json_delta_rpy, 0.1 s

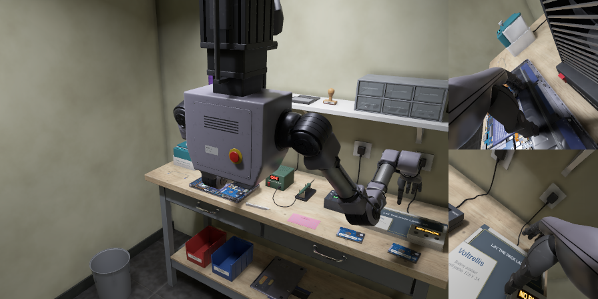R 592 -425 140, 0 0 -100, 100 0 0, 96, tips 15 -12 123, 26 105 124, 5 106 125, -16 106 122, -40 102 103. L 504 394 29, -2 0 -100, 0 -100 0, 80, tips 15 1 125, 25 -94 126, 5 -94 125, -15 -94 122, -37 -90 109. Base. Camera -865 -574 858, 75 55 -37, 58 -81 -2

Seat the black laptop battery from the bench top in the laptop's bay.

{"left": {"position": {"x": -0.7, "y": -0.1, "z": -3.0}}}
